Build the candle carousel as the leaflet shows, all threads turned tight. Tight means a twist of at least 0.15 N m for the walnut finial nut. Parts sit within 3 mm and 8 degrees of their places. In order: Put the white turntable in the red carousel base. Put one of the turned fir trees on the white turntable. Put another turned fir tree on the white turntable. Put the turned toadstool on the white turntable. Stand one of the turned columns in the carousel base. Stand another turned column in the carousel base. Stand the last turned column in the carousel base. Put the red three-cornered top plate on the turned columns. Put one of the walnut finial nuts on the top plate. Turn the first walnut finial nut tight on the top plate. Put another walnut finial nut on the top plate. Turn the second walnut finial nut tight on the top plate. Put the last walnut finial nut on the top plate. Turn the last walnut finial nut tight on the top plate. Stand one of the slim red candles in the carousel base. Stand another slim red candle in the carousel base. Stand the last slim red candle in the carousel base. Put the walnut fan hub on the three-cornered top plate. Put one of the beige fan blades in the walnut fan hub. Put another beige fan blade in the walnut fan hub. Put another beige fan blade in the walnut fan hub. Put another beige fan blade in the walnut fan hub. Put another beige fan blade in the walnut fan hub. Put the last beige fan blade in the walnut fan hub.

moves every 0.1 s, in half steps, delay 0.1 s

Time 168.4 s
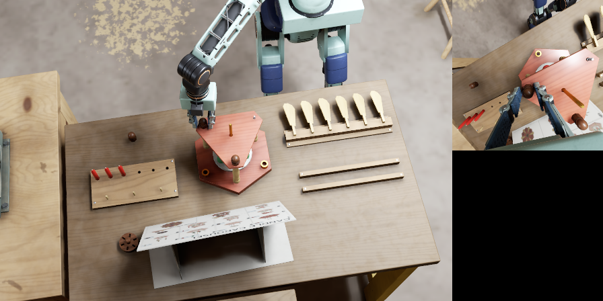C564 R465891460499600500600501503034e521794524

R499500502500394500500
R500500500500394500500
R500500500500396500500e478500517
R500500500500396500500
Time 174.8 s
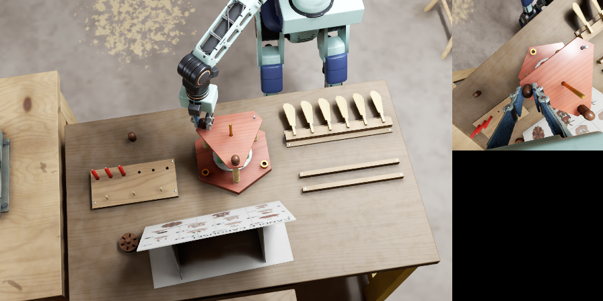C564 R465891460499600499594500466023e522794522

hold
R501504503500500500500
hold
hold
R498504504503500499511
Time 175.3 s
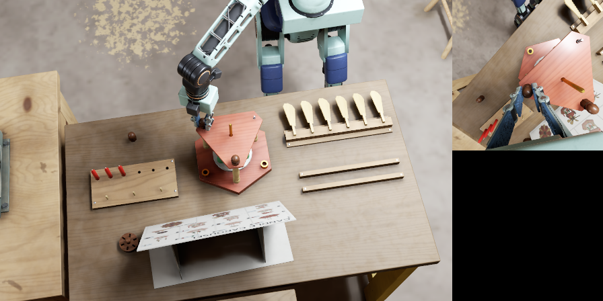C564 R465891460499600499593501464023e522794522

hold
R501504503500498500500
hold
R503502499500494500500
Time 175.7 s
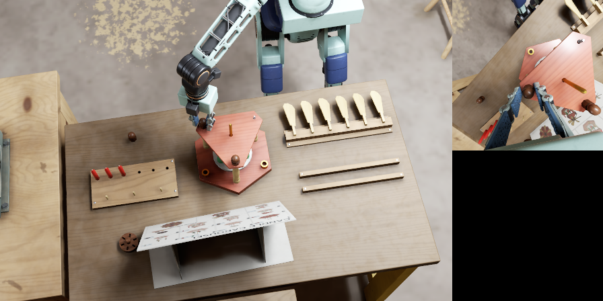C564 R465891460499600500593500464034e522794522

R500502500500460500500
R499500502500420500500
R498500504502400501500
R500500500500394500500e477500518
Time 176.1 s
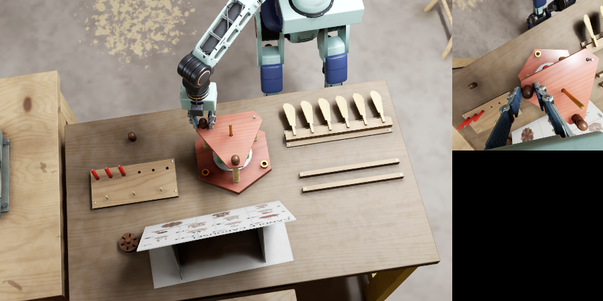C564 R465891460499600500599501512034e520794524

R501500498500394500500
R498500499500396500500
R498500499500396500500
R500500500500396500500
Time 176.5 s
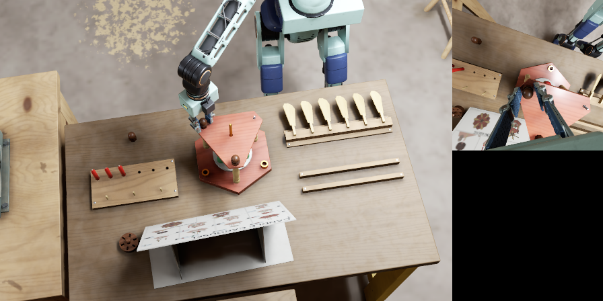C564 R465891460499600500568500573034e517794527

R499500502500394500500
R500500500500396500500e477500518
R500500500500396500500
R500500500500394500500
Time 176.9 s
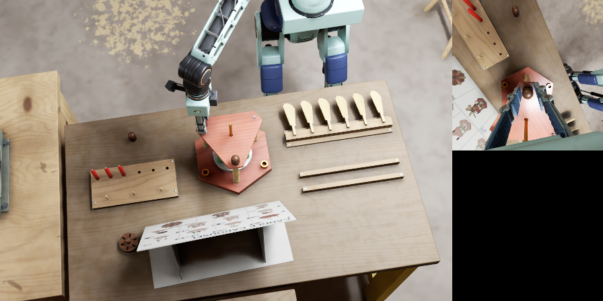C564 R465891460499600500497500600034e513794530

R500500500501396498500
R500500500501396498500
R500500500500396500500
R500500500500396500500
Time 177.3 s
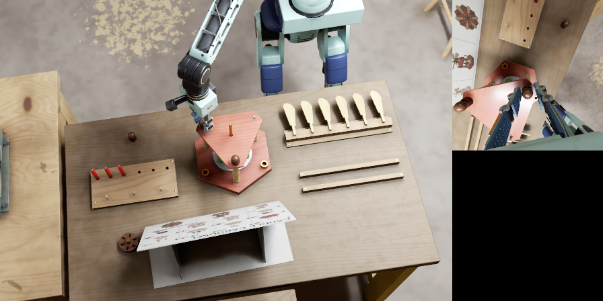C564 R465891460500600500421500561034e508795533

R500500500500394500500e476508516
R500500500500394500500
R500498500500396500500
R501500498500396500500
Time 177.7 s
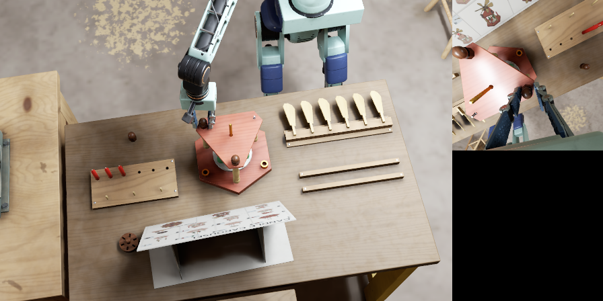C564 R465891460500600500401500487034e503796536

R500500500500396500500
R500500500500398500500e477510514
R500500500502396501500
R500500500502402501500
